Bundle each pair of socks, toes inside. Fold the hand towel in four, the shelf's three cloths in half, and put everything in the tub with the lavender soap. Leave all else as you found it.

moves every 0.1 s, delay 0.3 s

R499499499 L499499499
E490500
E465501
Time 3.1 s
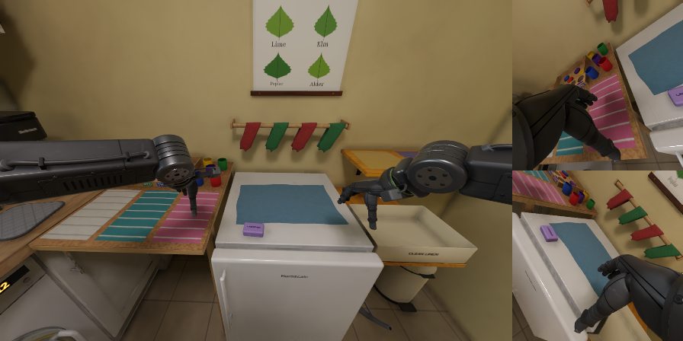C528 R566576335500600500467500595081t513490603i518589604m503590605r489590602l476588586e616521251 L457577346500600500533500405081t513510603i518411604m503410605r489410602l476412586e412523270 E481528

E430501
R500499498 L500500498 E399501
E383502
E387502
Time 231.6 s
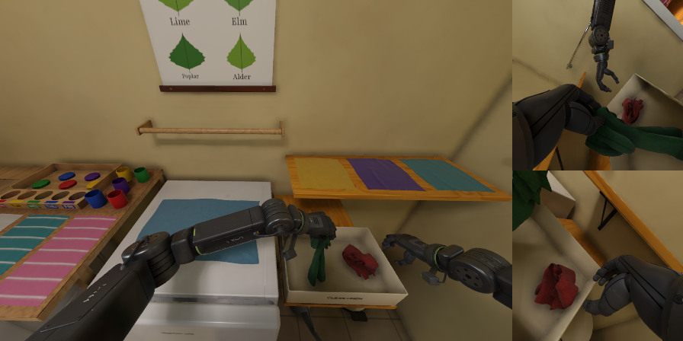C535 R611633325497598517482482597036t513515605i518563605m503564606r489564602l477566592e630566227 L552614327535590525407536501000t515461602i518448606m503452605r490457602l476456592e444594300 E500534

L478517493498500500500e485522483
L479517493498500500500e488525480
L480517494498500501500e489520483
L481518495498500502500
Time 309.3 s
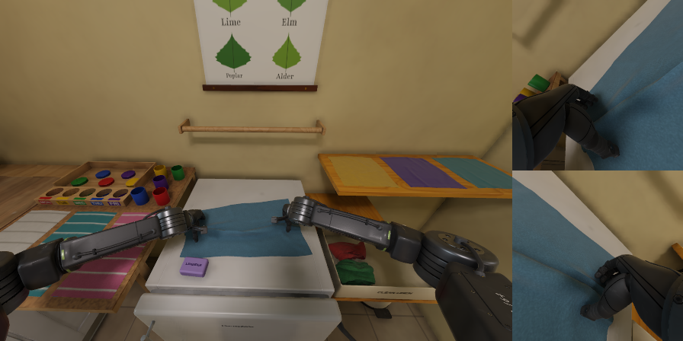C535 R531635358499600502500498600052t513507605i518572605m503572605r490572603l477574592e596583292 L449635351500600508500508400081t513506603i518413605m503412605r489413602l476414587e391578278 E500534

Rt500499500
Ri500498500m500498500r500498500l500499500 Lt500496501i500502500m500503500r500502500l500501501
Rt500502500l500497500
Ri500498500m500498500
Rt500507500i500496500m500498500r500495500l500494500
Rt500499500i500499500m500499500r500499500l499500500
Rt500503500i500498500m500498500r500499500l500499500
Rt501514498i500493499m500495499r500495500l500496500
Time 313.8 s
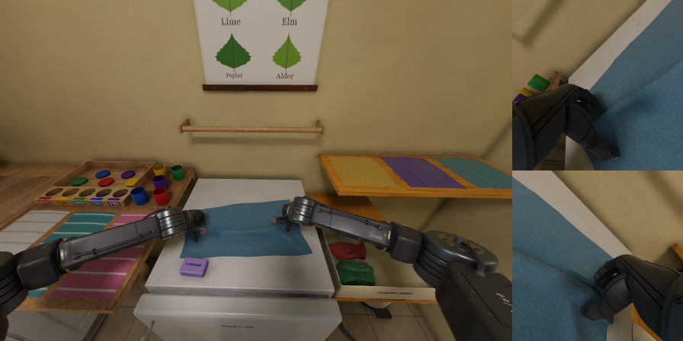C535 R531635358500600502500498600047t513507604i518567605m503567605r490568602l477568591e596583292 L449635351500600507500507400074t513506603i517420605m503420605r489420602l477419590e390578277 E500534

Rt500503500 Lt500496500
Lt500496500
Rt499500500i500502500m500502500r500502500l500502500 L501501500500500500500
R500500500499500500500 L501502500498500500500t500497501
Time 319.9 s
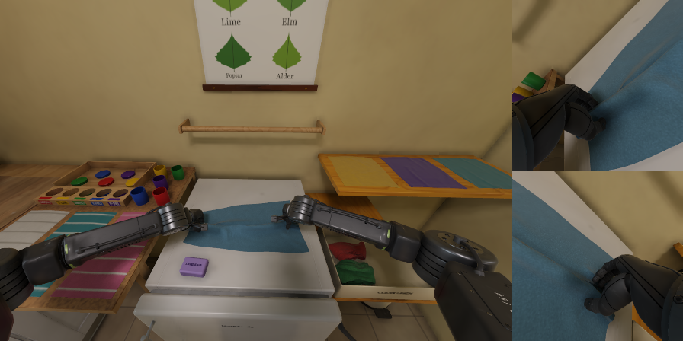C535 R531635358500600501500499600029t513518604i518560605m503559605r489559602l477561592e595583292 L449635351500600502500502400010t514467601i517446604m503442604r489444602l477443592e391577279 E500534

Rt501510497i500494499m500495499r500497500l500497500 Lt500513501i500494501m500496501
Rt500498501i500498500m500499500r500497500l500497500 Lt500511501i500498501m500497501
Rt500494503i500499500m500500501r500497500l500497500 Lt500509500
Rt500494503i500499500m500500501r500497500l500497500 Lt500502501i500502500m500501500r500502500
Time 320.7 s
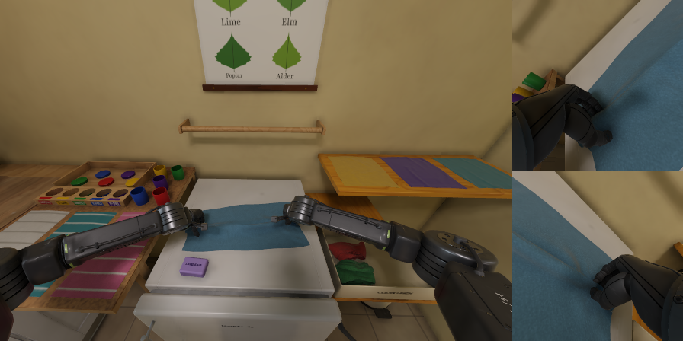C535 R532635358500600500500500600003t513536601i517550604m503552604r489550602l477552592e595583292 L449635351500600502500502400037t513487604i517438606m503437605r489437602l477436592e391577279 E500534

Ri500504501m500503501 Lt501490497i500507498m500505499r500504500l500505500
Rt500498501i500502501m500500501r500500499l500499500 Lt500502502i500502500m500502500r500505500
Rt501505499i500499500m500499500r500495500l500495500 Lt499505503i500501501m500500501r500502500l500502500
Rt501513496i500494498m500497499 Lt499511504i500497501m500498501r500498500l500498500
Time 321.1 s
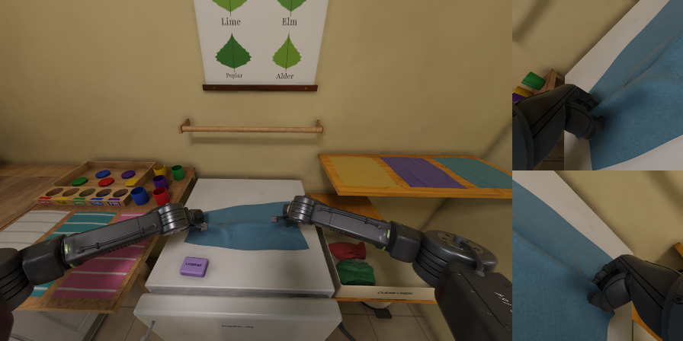C535 R532635358500600501500499600015t513526604i517554605m503554605r489554602l477556592e595583292 L449635351500600502500502400001t514461598i517449603m503445603r489443602l477442592e391577279 E500534

Rt502517494i500491497m500496498l500496500 Lt498515505i500494502m500496502r500495500l500495500
Rt501511496i500494498m500497499 Lt499514503i500493501
Rt500504499i500498500 Li500493502m500496502
Rt500500501i500499500r500499500 Lt500508501
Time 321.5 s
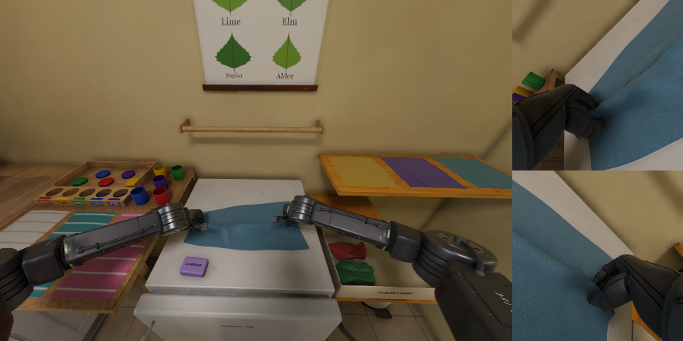C535 R532635358500600501500499600011t513530603i517553605m503554605r489552602l477553592e595583292 L449635351500600502500502400005t514465601i518449604m503446604r489446602l477445592e391577279 E500534

Rt500498501i500500501l500499500 Lt500506501i500499500
Rr500498500l500498500 Lt500502501i500502500m500501500r500502500l500502500
Ri500499500 Lt500493499i500505499m500502499r500506500l500506500
Rt500499501m500500501 Lt501481495i500510497m500505498
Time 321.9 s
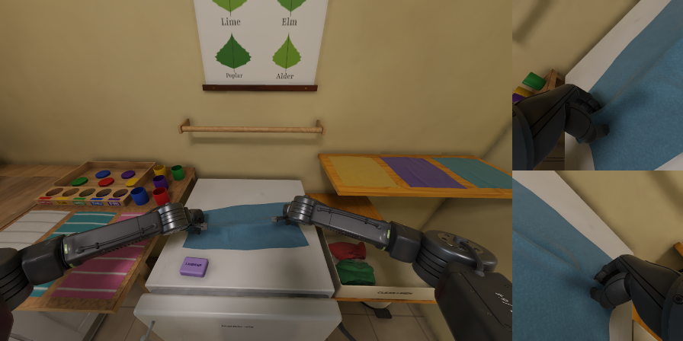C535 R532635358500600500500500600001t513537601i517550604m503551604r489550602l477551592e595583292 L449635351500600502500502400022t513477604i518442606m503443605r489442602l477441592e391577279 E500534

Rt500498501i500501500 Lt503472489i500514495m500508497
Rt500498501 Lt502479491r500503500l500503499
Rt500498501r500499500l500499500 Lt501492497i500505499m500503500r500503500l500503499
Rt500501500i500499500 Lt501489495i499508498m500503499
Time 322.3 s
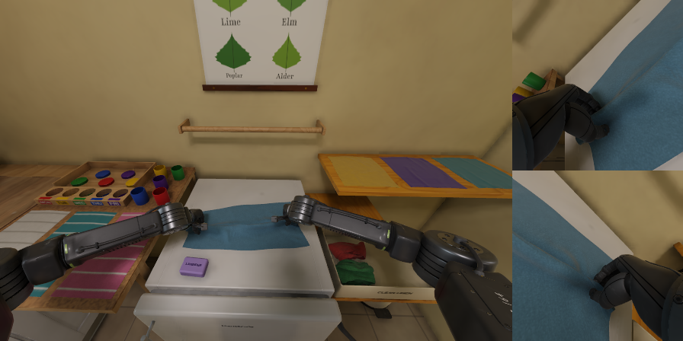C535 R532635358500600501500499600003t513535602i517549604m503551604r489548602l476550592e595583292 L449635351500600501500501400014t513473603i518447604m503445605r489447602l477445592e391577279 E500534

Rt501507497i500496499m500498499 Lt501488495i499509498m500504500r500502500l500502500
Rt502515494i500492498m500496499 Lt502485493i499511497m500505499r500502500l500502500
Rt503521489i500489495m500494497r500499500 Lt502484492i499512496m500505499r500502500
Lt502483491i499513495m500506498r500503500l500503500
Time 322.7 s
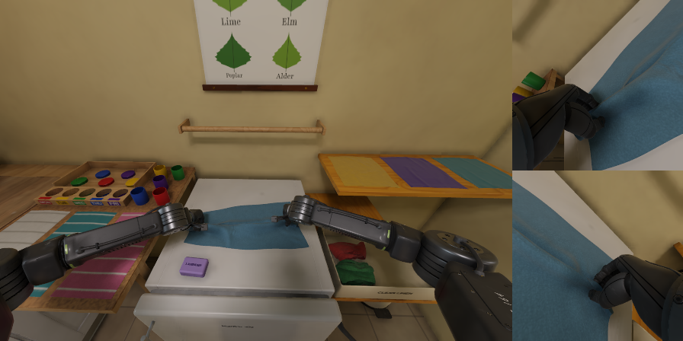C535 R532635358500600501500499600005t513533603i517550604m503550604r489548603l476549592e595583292 L449635351500600502500502400000t514462600i518450604m503449604r489450602l477449591e391577279 E500534

Rt502520489i499488495m501495498l500499500 Lt502482491i500514495
Lm501506498
Lt503482491
Ri499487495m500495498r500499500 Li499515494r500501500l500501500
Rt503520490 Lt502481490m500507497r500502500
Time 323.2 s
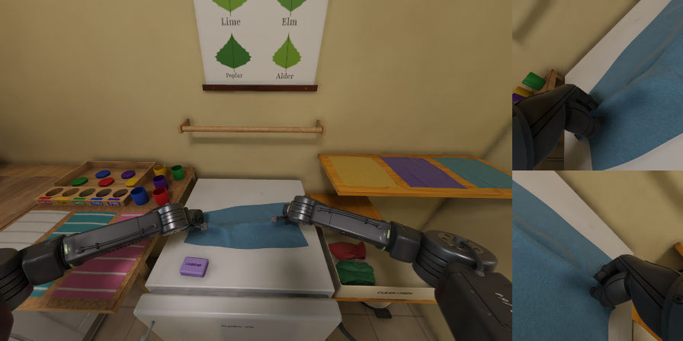C535 R532635358500600500500500600000t514537602i518549604m504548604r490546602l476548592e595583292 L449635351500600502500502400000t513462601i518450605m503451604r489454602l476452591e391577279 E500534

Ll500501500
Ri499486495m500494498l501499500
hold
Rt503520489r500499500
Ri499485494l500499500 Ll500501500
R500498499 L500498500
R501496499 L500495501
R501492500t503521489m500494498 L500491502
R501489500 L500488503i497516494
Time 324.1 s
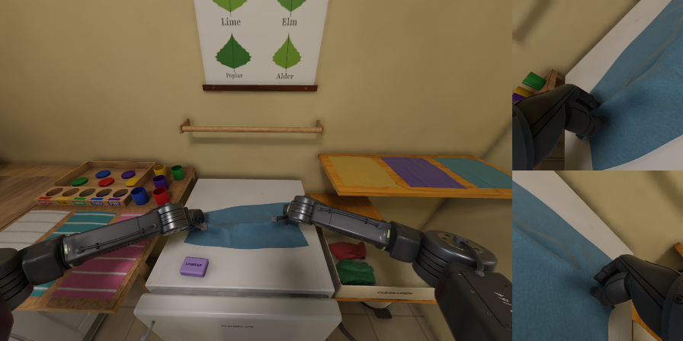C535 R532635358499600501500499600000t513538602i517550605m503548604r490545603l477547592e595583292 L449635351500600502500502400000t515462601i519450605m503452604r489456602l476454591e391577279 E500534

R501486500r500499500 L500486504501500500500t501481490
R501485499t503521488i500484494m501494497l500499500 L499485504
R501482501501500500500 L499483506t502480490r500501500
R501480502 L499482507501500500500i500517493m501505498
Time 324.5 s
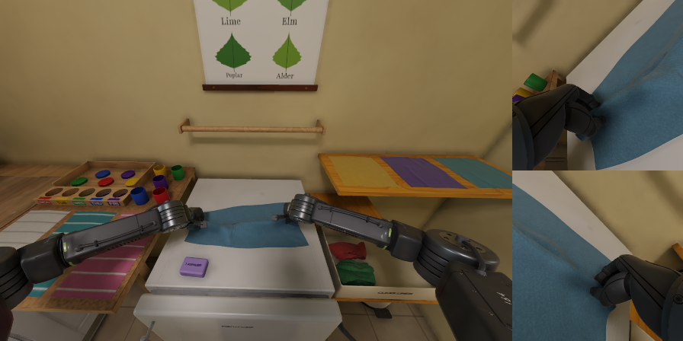C535 R532633358500600500500500600000t513538602i517550605m503547604r490545602l477546592e596582292 L449633352500600502500502400000t515462601i519450605m503454604r489456602l476455591e391576279 E500534

R501477503502500500500t503522488 L500480508
R501475503 L500479509502500500500m501506498l500501500
R501472504502500500500r500499500e501482505 L500477510t502480489
R502470506502500500500i500483493m500493497e502475506 L499476511i499518493
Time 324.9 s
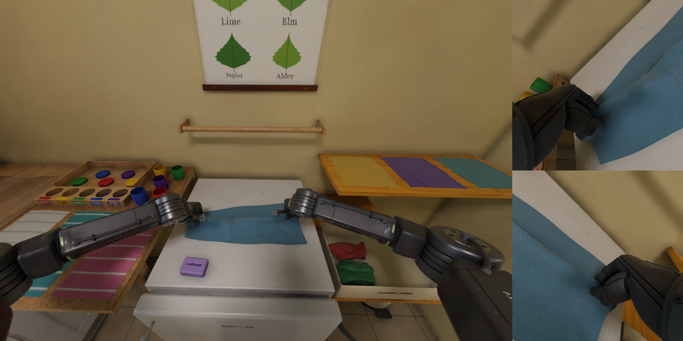C535 R532628359500600501500499600000t513538602i517550605m504547604r490544602l477545592e596580293 L448628354500600503500503400000t514462602i517449605m503454604r489457602l476455591e391575280 E500534

R502468506502500500500e501470507 L499475512501500500500r500501500
R502467507502500500500e501470506 L499474512502500500500i500518493
R501473505l500499500e501476504 L499479509m500506497
Lt502479489
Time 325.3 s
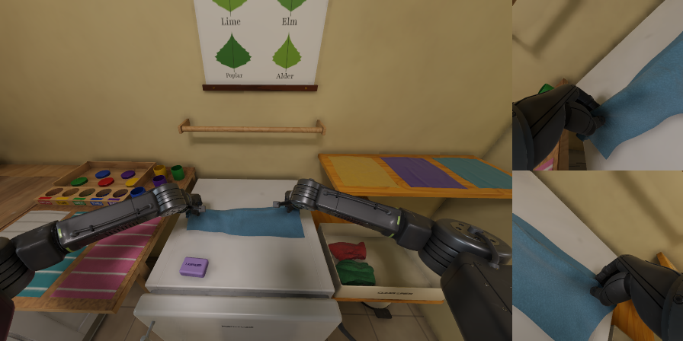C535 R532618361500600504500496600000t513538602i517550605m503547604r490543603l477545592e597572294 L448620358500600504500504400000t514462602i515449606m504454604r489457602l476455591e392572282 E500534

L500495501i502518493l501501500
R501498499
Li500519492m500506497
Lm500505498r500501500
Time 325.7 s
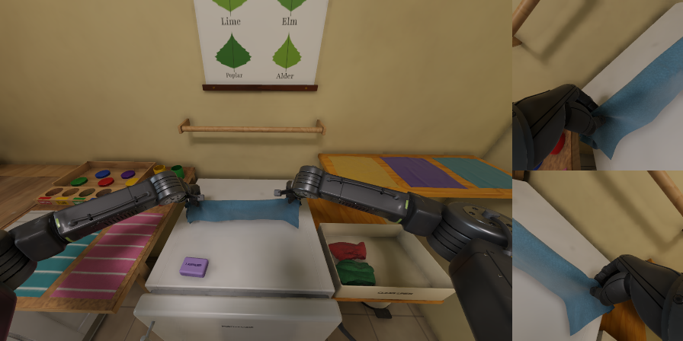C535 R533610362500600505500495600000t513538602i517550605m503547604r490543602l477544592e597566295 L448614361500600506500506400000t515461602i515450606m504454604r489458602l476456591e393570283 E500534

Lt500479488l500501500
hold
hold
hold
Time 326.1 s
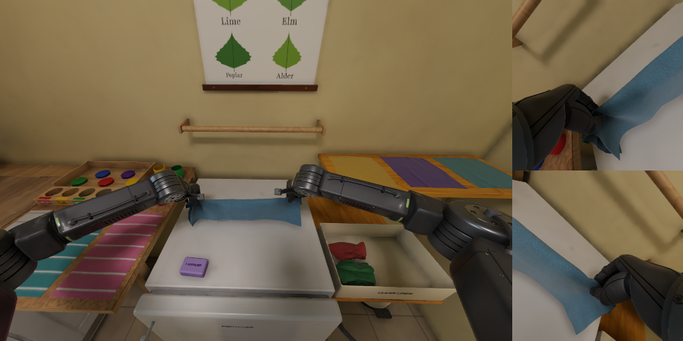C535 R533610362500600505500495600000t513538602i517550605m503547604r490543602l477544592e598566295 L448614362500600506500506400000t515460602i513449606m503457603r489458602l477456591e393570283 E500534

hold
hold
hold
hold
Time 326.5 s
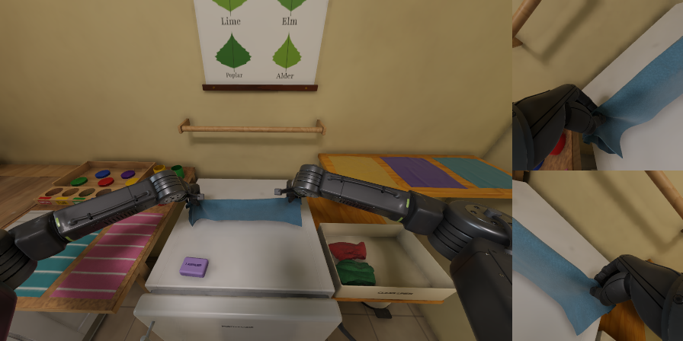C535 R533610362500600505500495600000t513538602i517550605m503547604r490543602l477544592e598566295 L448614362500600506500506400000t515460602i513449606m503457603r489459602l477457591e393570283 E500534

hold
hold
hold
hold
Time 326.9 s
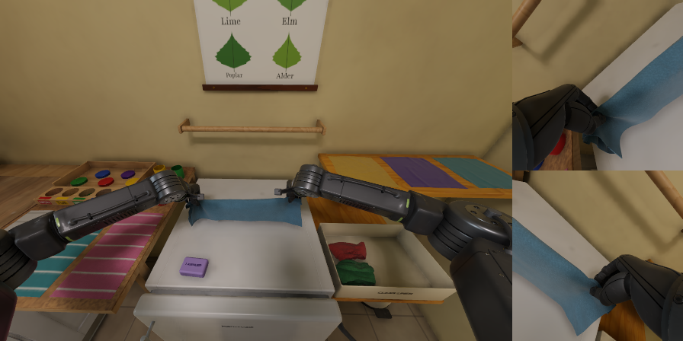C535 R533610362500600505500495600000t513538602i517550605m503547604r490543602l477544592e598566295 L448614362500600506500506400000t516460602i513449606m503457603r489459602l477457591e393570283 E500534

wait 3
R500497511508500500500 L501497511507500500500
R500496523515500500500 L501496522514500500500
R500495529521500499500 L501496528520500501500
R500497527522501499500 L500497526522500501500e503511500
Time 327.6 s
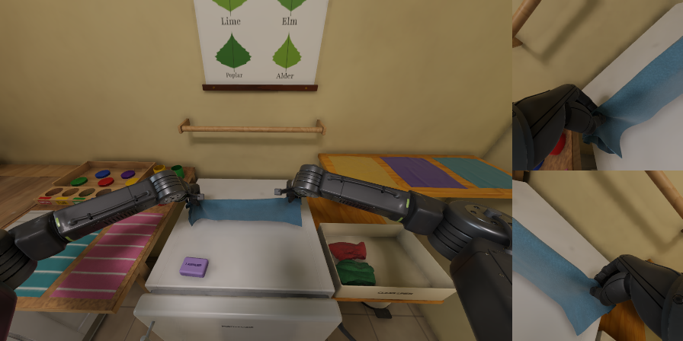C535 R533610362500600505500495600000t513538602i517550605m503547604r490543602l477544592e598566295 L448614362500600506500506400000t516460602i513449606m503457603r489459602l477457591e393570283 E500534

R500498519523501500500 L500498519523500500500e501513497
R500499511523500500500 L500500511522500500500e499512495
R500502502518500500500 L501502503518500500500e498513493
R500504495513500500500 L501504496513500500500
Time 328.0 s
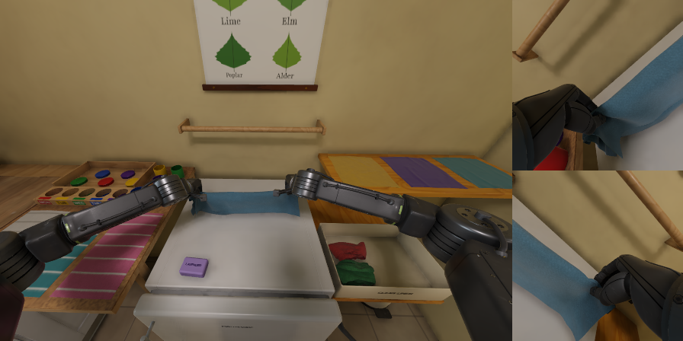C535 R533609372501596527500473596000t513538602i517550605m503547604r490543602l477544592e596568295 L448612371500596527500527404000t516460602i513449606m503457603r489459602l477457591e394572283 E500534

R501508489508500500500 L501508489509500500500
R500512483506500500500 L500512485506500500500
R500514480506500500500 L500515482505500500500
R500515478505500500500 L500515482505500500500
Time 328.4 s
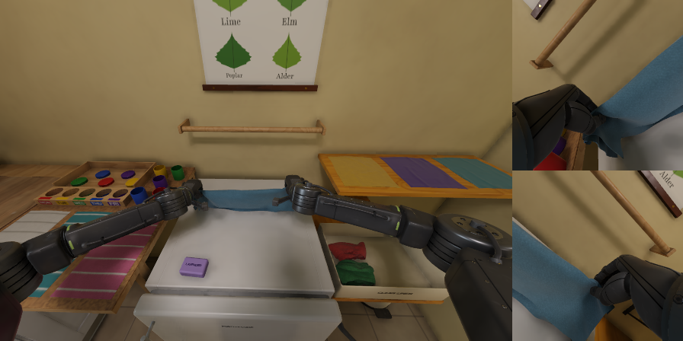C535 R533609374501589545500455589000t513538602i517550605m503547605r490543602l477544592e597573294 L448613373500589545500545411000t516460602i513449606m503457603r489459602l477457591e393576281 E500534

R501515479504500500500 L501514483504500500500
R501514480503500500500e505509493 L501513484504500500500
R501514481503500500500e504507494 L500512486
R500513481 L500511487502500500500
